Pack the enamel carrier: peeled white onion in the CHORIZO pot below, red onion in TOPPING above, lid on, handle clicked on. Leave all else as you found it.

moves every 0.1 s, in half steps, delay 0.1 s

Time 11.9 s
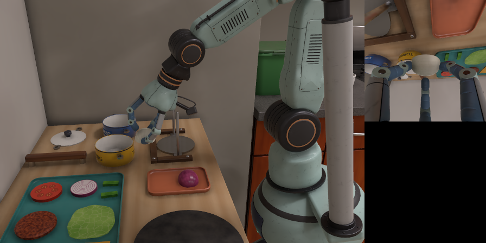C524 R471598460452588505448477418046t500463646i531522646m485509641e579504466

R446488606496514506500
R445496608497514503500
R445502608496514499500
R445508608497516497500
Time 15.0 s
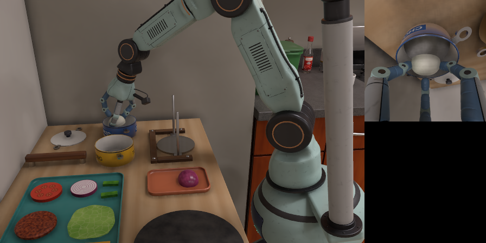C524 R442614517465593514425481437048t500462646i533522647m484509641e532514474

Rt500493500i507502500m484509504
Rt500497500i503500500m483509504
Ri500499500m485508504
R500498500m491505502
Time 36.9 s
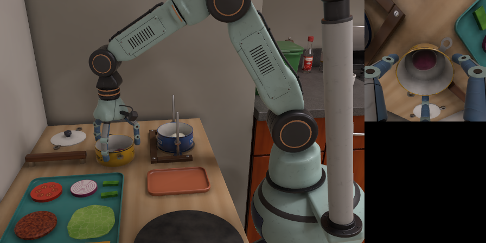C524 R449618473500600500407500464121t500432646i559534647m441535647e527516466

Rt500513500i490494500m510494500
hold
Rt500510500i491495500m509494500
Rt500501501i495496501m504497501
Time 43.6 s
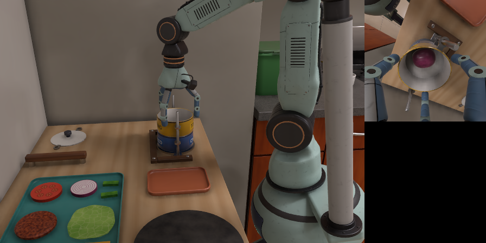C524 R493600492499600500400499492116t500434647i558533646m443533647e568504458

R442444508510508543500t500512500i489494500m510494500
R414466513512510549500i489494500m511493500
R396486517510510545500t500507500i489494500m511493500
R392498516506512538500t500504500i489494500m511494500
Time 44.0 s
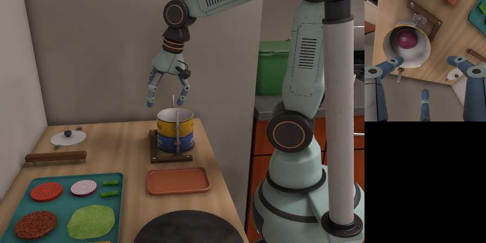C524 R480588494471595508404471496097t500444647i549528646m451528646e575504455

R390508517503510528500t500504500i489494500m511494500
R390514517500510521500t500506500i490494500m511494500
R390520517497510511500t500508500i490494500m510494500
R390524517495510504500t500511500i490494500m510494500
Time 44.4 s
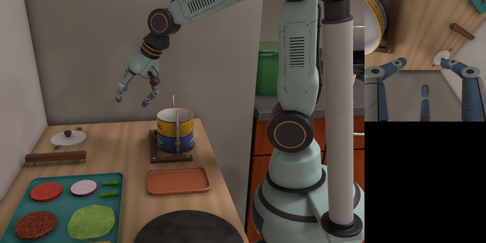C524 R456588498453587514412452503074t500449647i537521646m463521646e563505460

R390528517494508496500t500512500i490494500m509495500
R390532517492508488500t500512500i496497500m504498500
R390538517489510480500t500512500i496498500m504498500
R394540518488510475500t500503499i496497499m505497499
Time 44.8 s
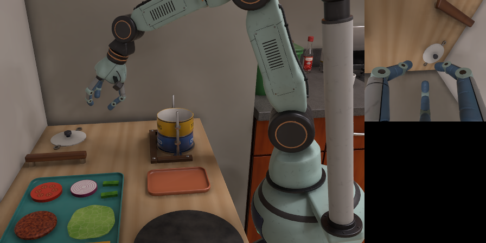C524 R432594502457590513411456511049t500463647i526515646m474515646e538511468

R404544516486508469500t500509497i486492495m515491495
R418544514488508468500t500505499i496498499m504498499
R436542510491506471500t500500501i503502502m497502502
R458540507493504477500t500499502i507504503
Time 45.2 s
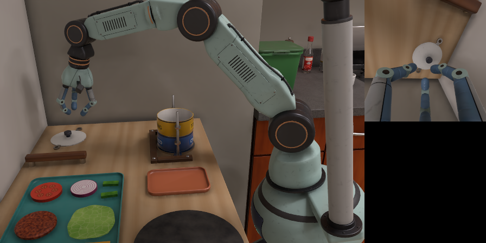C524 R412603505480598506404479521028t500473645i517510644m483510644e508532477

R478532503495504485500
R490522501498502492500t500501500m498501500
hold
hold
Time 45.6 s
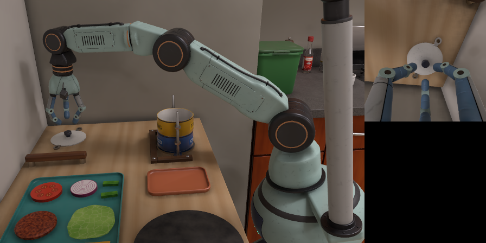C524 R406610506493600502403493524039t500472647i524514647m477514647e494550482

R500500500
hold
hold
hold
R495520504500502500500
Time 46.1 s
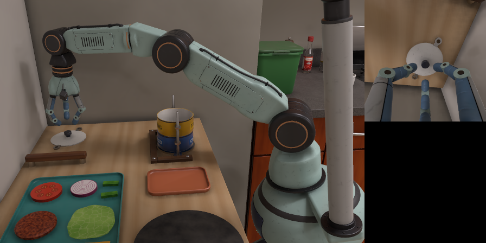C524 R406611506493600502403493524039t500472646i524514647m476514647e494551482

R492538507
R494544506500502500500
R497540503
R498532501
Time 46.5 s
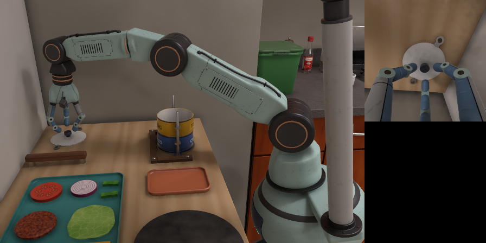C524 R405618507493600502404493525039t500472646i524514647m476514647e493553482

R500522500
R500512500
R500504500
hold
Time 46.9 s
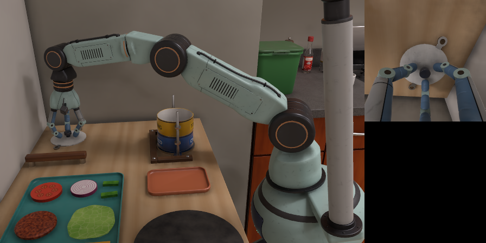C524 R405623507493600502404493526039t500472646i524514647m476514647e493554482

hold
Rt500506500i495497500m505497500
Rt500512500i490494500m510494500
Rt500512500i489494500m510494500
Rt500501499i498499499m502499499
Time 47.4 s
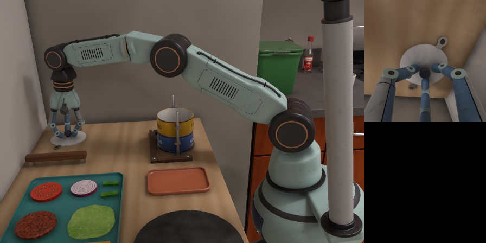C524 R405623507493600502404493526025t500480647i518510647m482511647e493554482

Rt500504498i494496497m506496497
Rt500506497i491495495m509495495
hold
hold
R506480500
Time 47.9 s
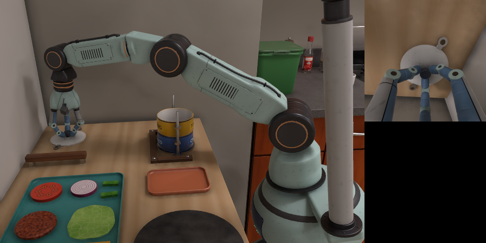C524 R405623507493600502404493526019t500483646i515509646m485509646e493554482

R518460496500498500500
R546446491500494500500
R572440487500490500500
R592436485500490500500t500506497i491495496m509495496
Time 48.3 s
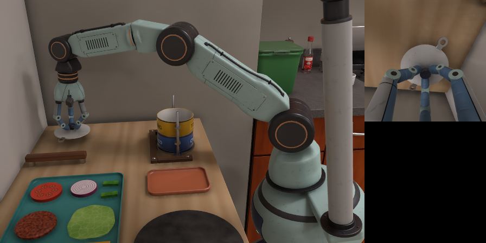C524 R412614506493600502403492522019t500483646i515509646m485509646e498545481

R602442484499490498500
R606446482499490498500
R608448482499488498500
R607452480499488498500
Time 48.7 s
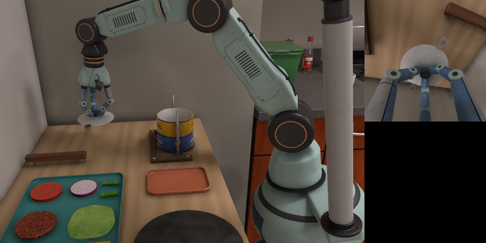C524 R434601502492600501401492514019t500483646i515509646m485509646e518523475

R608454482499490498500
R610456481499490496500
R611458481499488496500
R611460481499488498500
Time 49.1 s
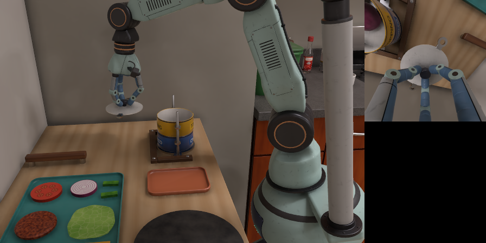C524 R458591498492600500401492506019t500483646i515509646m485509646e540510469

R611462481499488498500
R610466481501488497500
R602472484501490497500
R582482486499492496500
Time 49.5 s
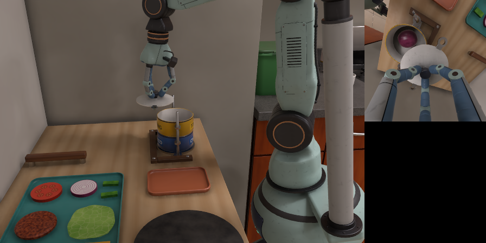C524 R482584493491600500400491497019t500483646i515509646m485509646e563505460

R560492489499492496500
R536500495499494498500
R518506498
R508504499499498498500
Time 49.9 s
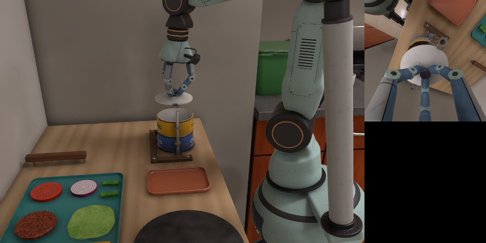C524 R494583491492600500401492492019t500483646i515509646m485509646e575504453

hold
hold
hold
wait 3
R497510499
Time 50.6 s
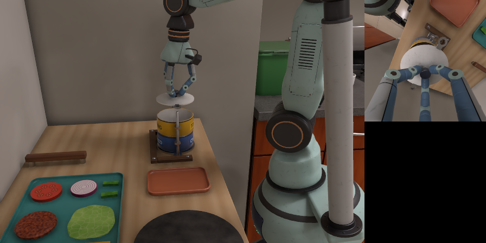C524 R494583491493600499401493491019t500483646i515509646m485509646e576504453

R497518499
R498516501
R498512501
R500510500
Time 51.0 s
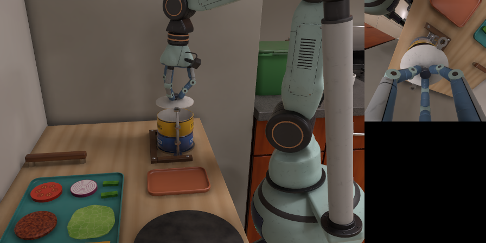C524 R494586491493600499401493491019t500483646i515509646m485509646e575504454

R500508500
R500504500
hold
R500500500
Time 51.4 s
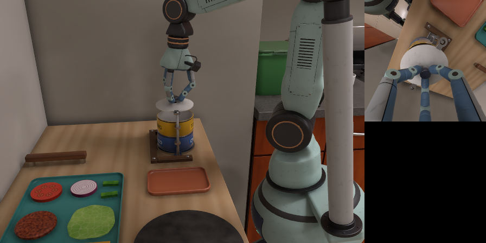C524 R494588491493600499401493491019t500483646i515509646m485509646e574504454

hold
R500502500
R500514500
R500528500
R500534500
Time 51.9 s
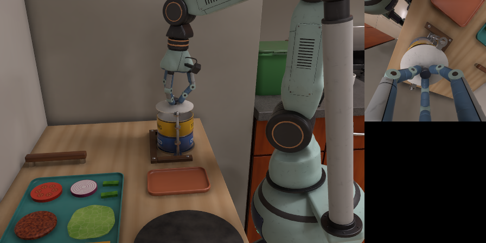C524 R494590491493600499401493491019t500483646i515509646m485509646e574504454

R500530500
R500524500
R500516500t500505498i493497497m507497497
R500508500t500502499i498499499m502499499
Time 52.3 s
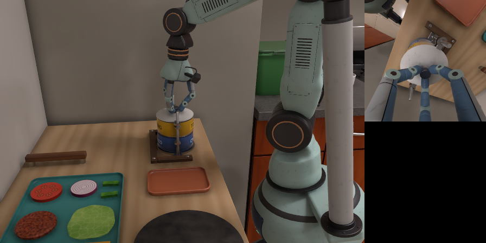C524 R494596491493600499401493491019t500483646i515509646m485508646e572504455

Rt500499500i501501500m499501500
Rt500496500i503501500m497501500
Rt500495500i504502500m496502500
hold
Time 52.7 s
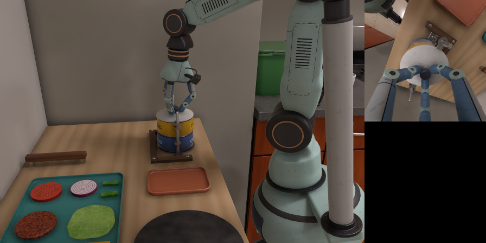C524 R494596491493600499401493491023t500481645i517510646m483510646e572504455

Rt500496501
Rt500496501
Rt500496501
hold
Rt500496501
hold
Rt500497502
R500498500t500491502i507504500m494504500
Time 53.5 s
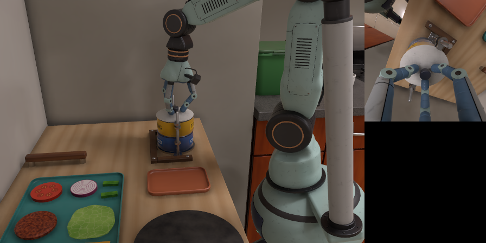C524 R494596491493600499401493491030t500476645i520511646m480511646e572504455

R500480500501502502500t500484501i510506500m490506500
R495460497500508506500t500483500
R471452488499522521500t500495500
R441454481498538539500t500503500i503502500
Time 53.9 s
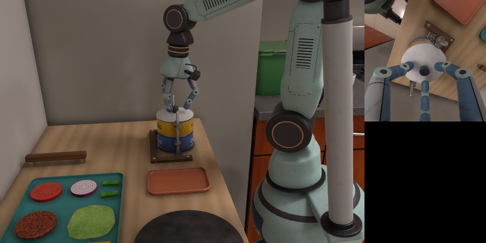C524 R493592491491600500401491494052t500462647i528516646m472516646e574504454

R415472473494550546500
R397494468488556546500
R388510465483556537500
R386520466480554530500
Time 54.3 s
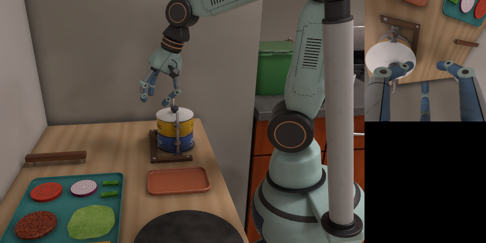C524 R475586486462592504412462529054t500465647i530518646m470517646e578504455

R388526465477550520500
R390530464474548511500
R388534465471548501500
R386538466468548492500
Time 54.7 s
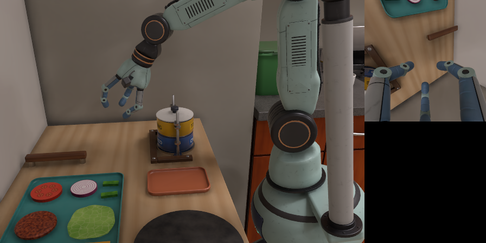C524 R451591479452587507437459566054t500465647i531518646m470517646e562505462

R386542467466548479500
R391544470467548469500
R398546472468546460500
R410546477471540455500
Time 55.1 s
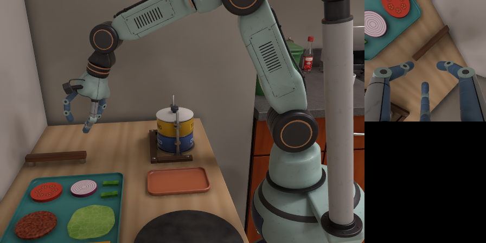C524 R427600471468595501463487592054t500465647i531518646m470517646e530515465

R436538485477530461500
R461530491484522470500
R482520495489514480500
R491514499494506487500
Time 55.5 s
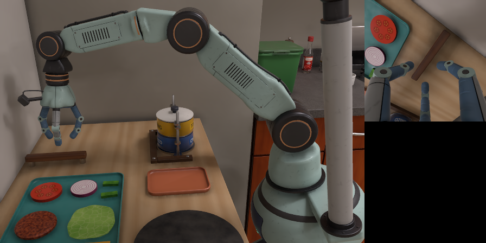C524 R413608467496599488487511598054t500465647i531518646m470517646e502537467

R496506499498502494500
hold
R502500499
hold
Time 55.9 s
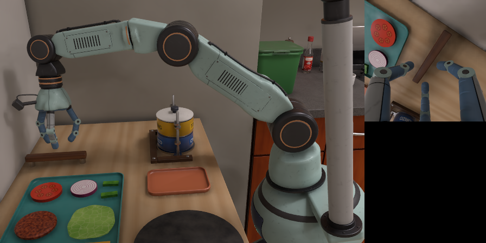C524 R412610467502599486491514599054t500465647i531518646m470517646e497543468

hold
hold
R490512503
R483526506500502500500
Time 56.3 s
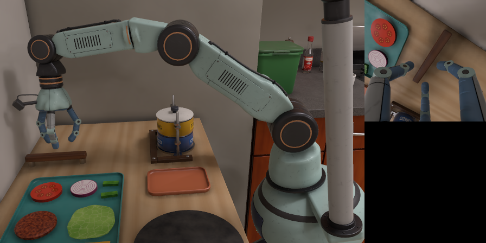C524 R412610467501599486490514599054t500465647i531518646m470517646e498542468

R485534505
R490532503
R496530501
R498528501
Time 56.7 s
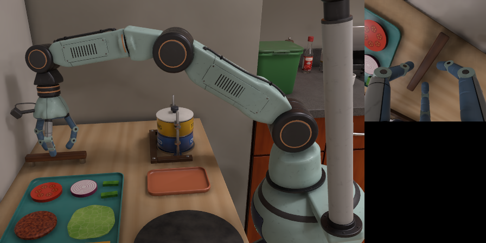C524 R409617468501599486491514599054t500465647i531518646m470517646e495547469

R500524500
R500516500
R500508500
hold
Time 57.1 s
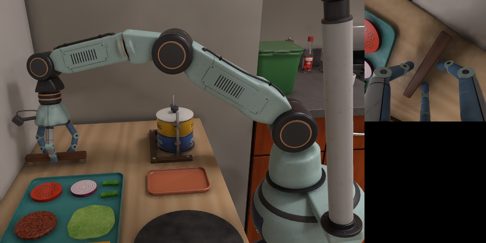C524 R409621468501599486491514599054t500465647i531518646m470517646e494548469

R500500500
hold
Rt500506500i495497500m504498500
Rt500512500i490494500m510495500
Rt500512500i490494500m510495500
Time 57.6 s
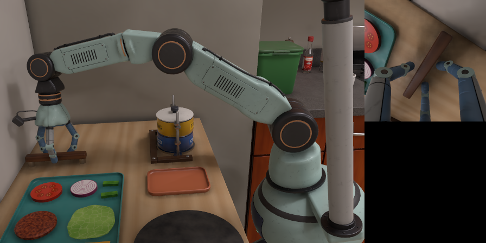C524 R409622468501599486491514599049t500468647i528517646m472516646e494548469

Rt500512500i490494500m510494500
Rt500504500i490494500m510494500
Rt500502499i499499500m505496500
Rt500507496i497497497m503497497
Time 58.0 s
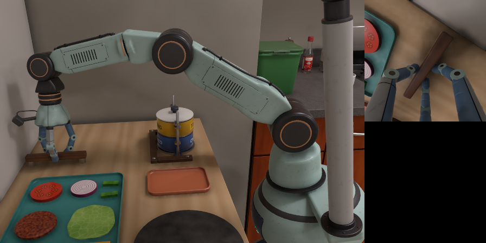C524 R409621468501599486491514599027t500476648i518511647m483511647e494548469

Rt500511495i492494494m507495494
Rt500513494i489492493m510493493
Rt500512495
Rt500513495i494493497m505492497
